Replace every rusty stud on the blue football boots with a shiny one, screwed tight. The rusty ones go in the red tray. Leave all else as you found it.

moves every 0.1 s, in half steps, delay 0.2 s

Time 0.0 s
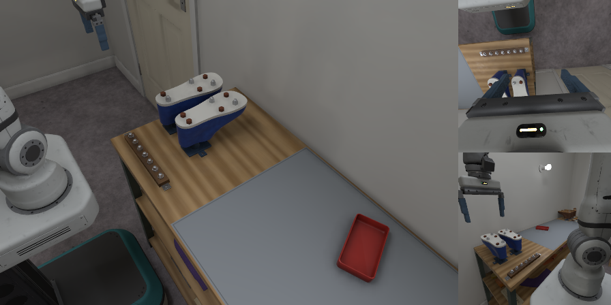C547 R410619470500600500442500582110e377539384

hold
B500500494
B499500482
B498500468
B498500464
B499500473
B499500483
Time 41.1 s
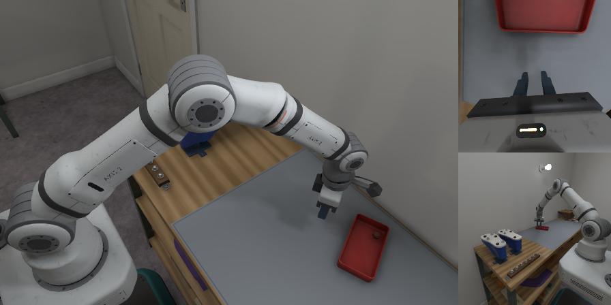C547 R564689372501600500457500410027e489577355

R395490535
R396490533
R396490533
R397490535
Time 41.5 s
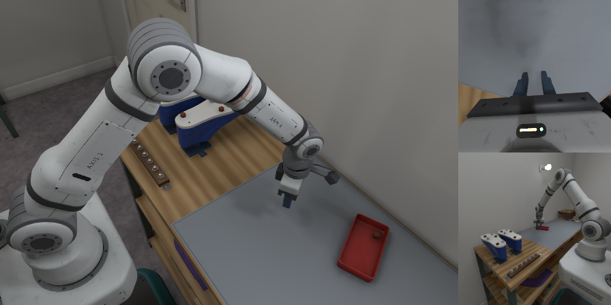C547 R545687379501600500457500410027e476565358

R397492535
R395492535
R396490533
R398490533
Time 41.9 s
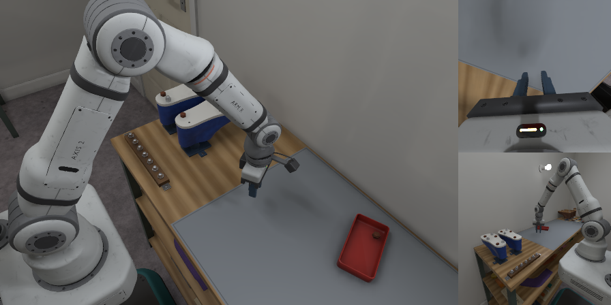C547 R522685386501600500457500410027e463556360

R397490535
R397490535
R395490535
R398490533
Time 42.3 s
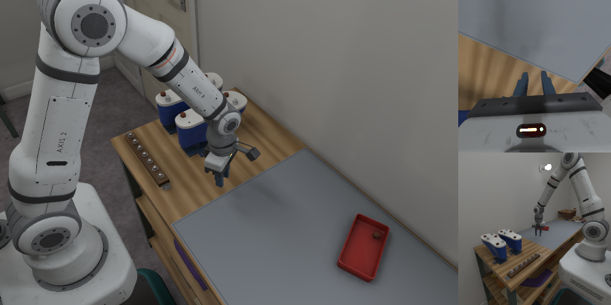C547 R497683394501600500457500410027e449550362

R398492533
R400494534
R404498534
R415514530
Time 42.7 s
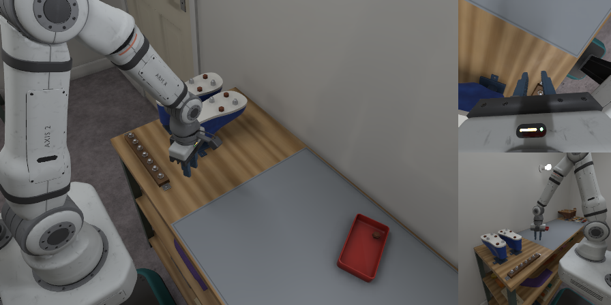C547 R474681402501600500457500410027e437546362

R430534525
R452544517
R471542513
R487526506
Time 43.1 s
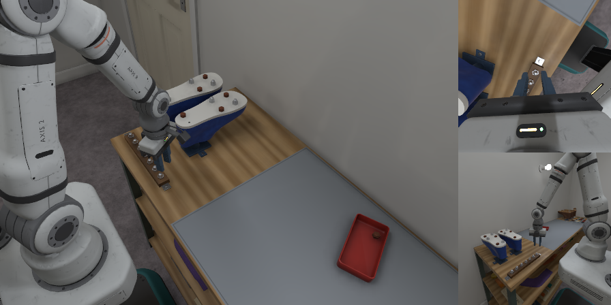C547 R457683407501600500457500410027e430545366

hold
hold
hold
R502528500
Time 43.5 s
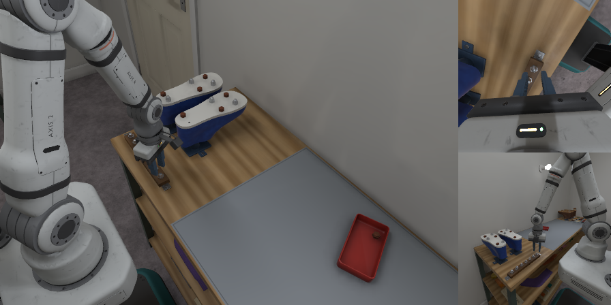C547 R451690409500600500457500410027e431548372

R504554501
R502550500
R500530500
R498514500
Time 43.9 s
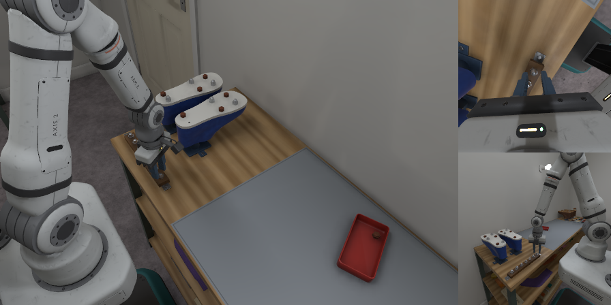C547 R452696409500600500457500410027e435551377

R500508500
hold
hold
R500502500
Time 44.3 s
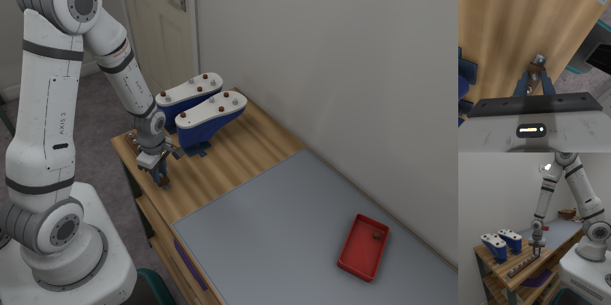C547 R452699409500600500457500410026e436553381

R502498500500500500473
R502496500
hold
hold
hold
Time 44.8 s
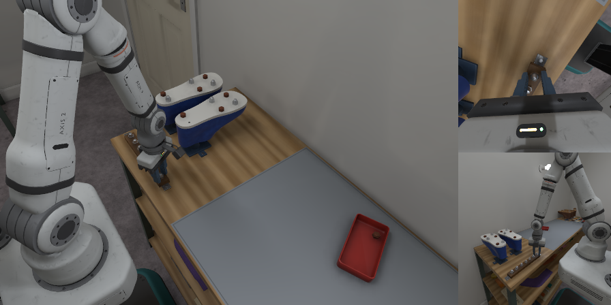C547 R452699409500600500457500410025e436553380

hold
hold
hold
R500474500500496500500
R500448500500490500500
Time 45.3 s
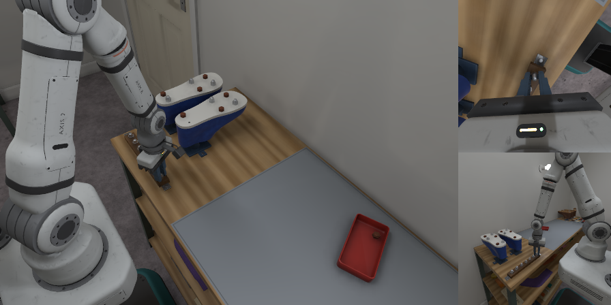C547 R452699409500600500457500410016e436552380

R503440505500478500500
R508446512500468500500
R515450519500464500500
R516450521500464500500
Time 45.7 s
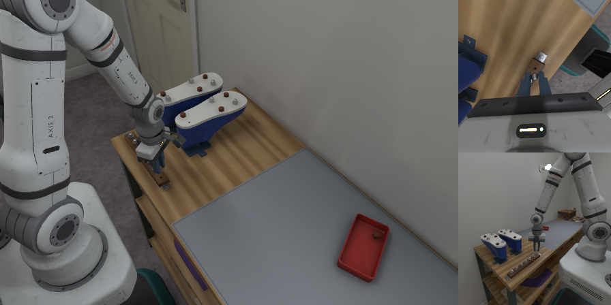C547 R453689410500600500468500405016e432548372

R518452522500464500500
R518452524500464500500
R517452526500464500500
R518452524500462500500
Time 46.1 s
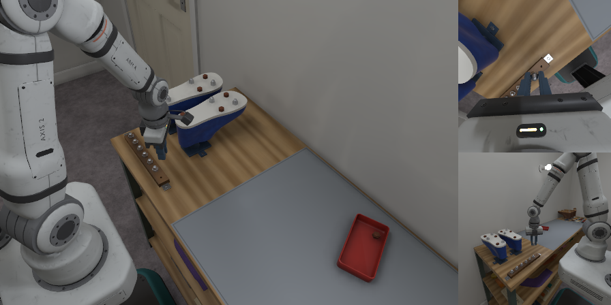C547 R456678415500600500495500400016e429545365

R520454524500462500500
R521454527500464500500
R523458529500464500500
R525462531500464500500
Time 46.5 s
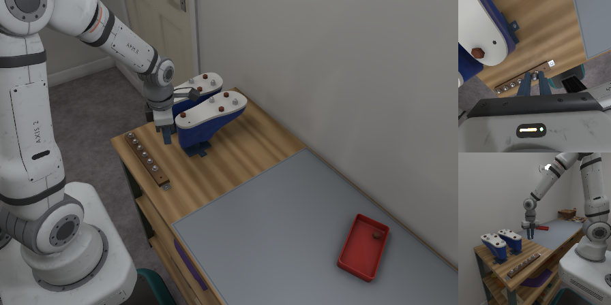C547 R460669419500600500520500402016e427544362

R526468536500464500500
R529476540500464500500
R532488543500464500500
R534498545500464500500
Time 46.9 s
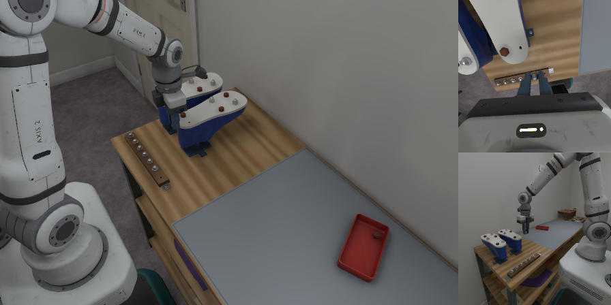C547 R466660428500600500549500413016e428544362

R530504543500466498500
R526508536500472498500
R515506519500484500500
R505502505500494500500
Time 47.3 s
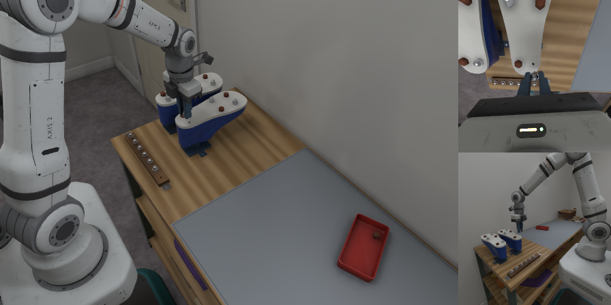C547 R472660436500600500568500427016e432547370

hold
R498498500
hold
hold
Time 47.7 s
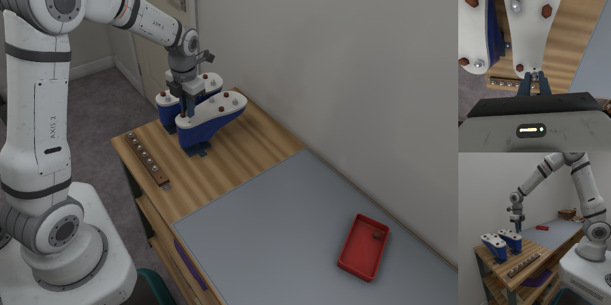C547 R474660438500600500573500432016e434548372

R500516500
R500530500
R500530500
R500520500
R500516500502508500500
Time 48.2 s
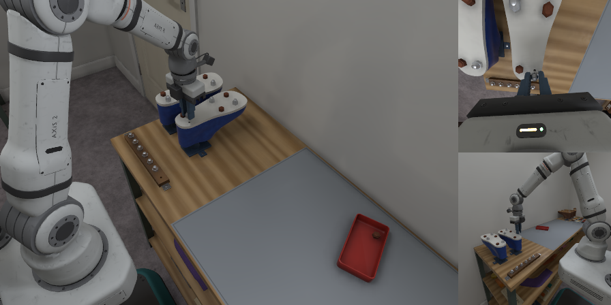C547 R474663438500600500573500432016e435549374

R500514500500516500500
R500510500500526500500
R500506500500530500500
R500506500500522500500
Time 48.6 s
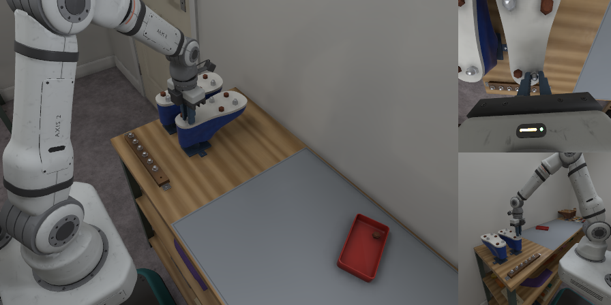C547 R474668438500600500569500428016e436550376

hold
hold
R500506500500546500500
R500506500500592500500
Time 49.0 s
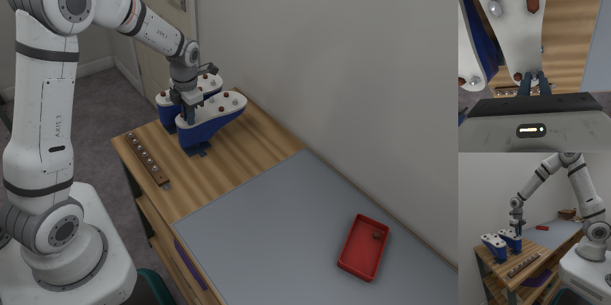C547 R474668438500600500557500418016e436550376

R500504500500610500500
R500504500500612500500
R500504500500612500500
R500504500500612500500
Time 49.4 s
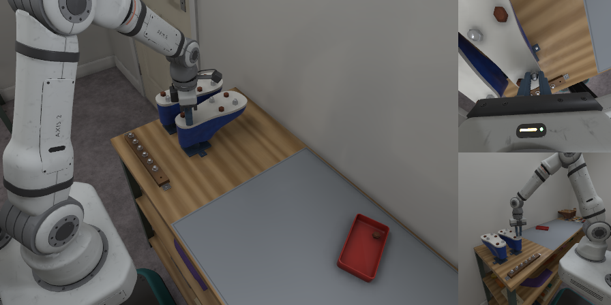C547 R474668438500600500508500400016e436550376

R500504500500612500500
R500504500500612500500
R500504500500612500500
R500504500500612500500
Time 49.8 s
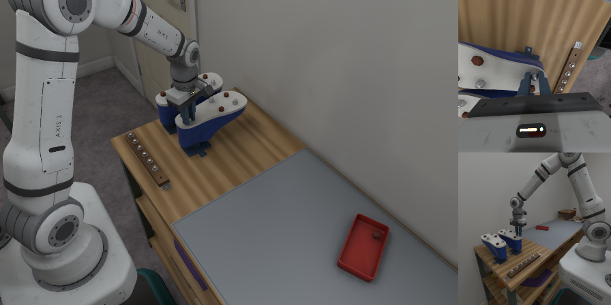C547 R474668438500600500432500427016e436550376

R500504500500612500500
R500504500500614500500
R500504500500614500500
R500504500500612500500
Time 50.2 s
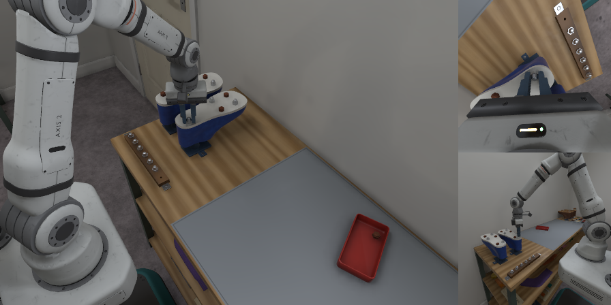C547 R474668438500600500400500501016e436550376

R500504500500612500500
R500504500500612500500
R500504500500612500500
R500504500500612500500
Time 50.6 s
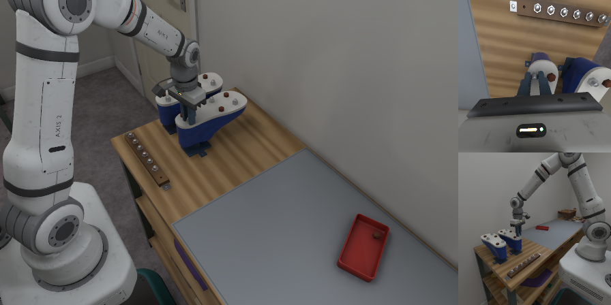C547 R474668438500600500427500568016e436550376

R500504500500612500500
R500502500500612500500
R500502500500612500500
R500502500500612500500
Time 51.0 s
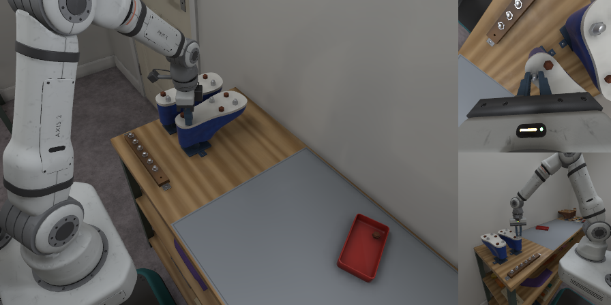C547 R474668438500600500511500599016e436550376

R500502500500612500500
R500502500500612500500
R500502500500612500500
R500502500500606500500
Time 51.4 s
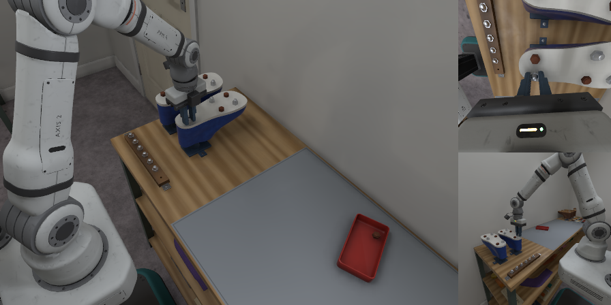C547 R474668438500600500581500559016e436550376

R500502500500568500500
hold
hold
hold
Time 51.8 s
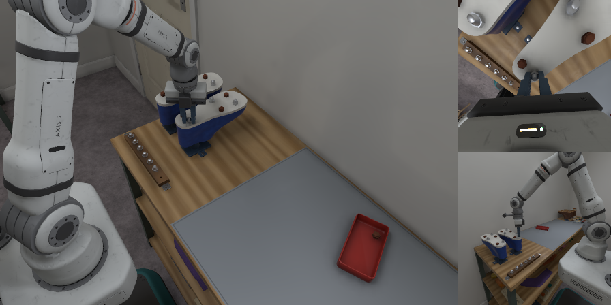C547 R474668438500600500600500496016e436550376

R500502500500498500510
R500502500500496500508
R500502500500490500500
R500502500500480500500
R500498500500460500500
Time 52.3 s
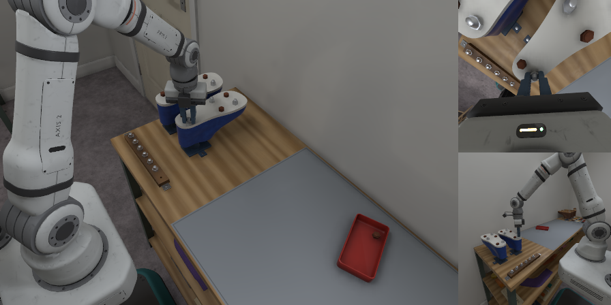C547 R474668438500600500600500493016e436550376

R500498500500438500500
R500498500500418500500
R500500500500404500500
R500500500500396500500
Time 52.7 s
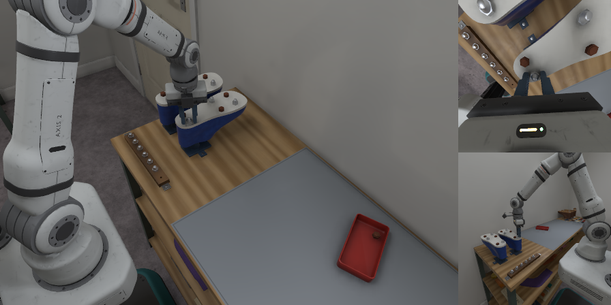C547 R474668438500600500599500515024e436550376

R500500500500394500500
R500498500500394500500
R500498500500396500500
R500498500500396500500
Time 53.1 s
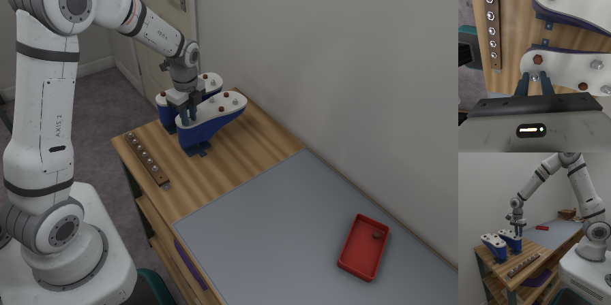C547 R474668438500600500564500577024e436550376

R500500500500394500500
R498500500498394500500
R498500500498396500500
R500500500500396500500
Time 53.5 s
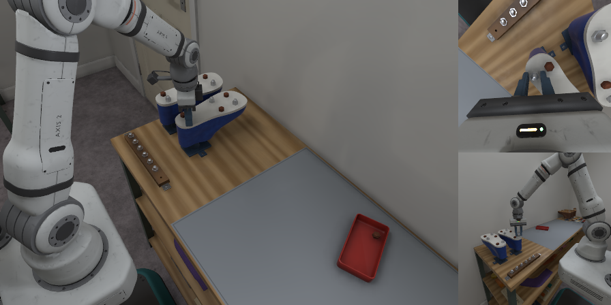C547 R474668438500600501491499600024e436550376

R502500500500394500500
R500500500500394500500
R500500500500396500500
R500498500500396500500
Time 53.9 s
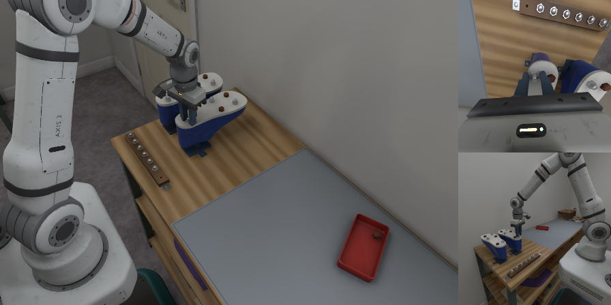C547 R474668438500600500417500556024e436550376

R500498500500394500500
R500500500500394500500
R500500500498398500500
R500500500498410500500
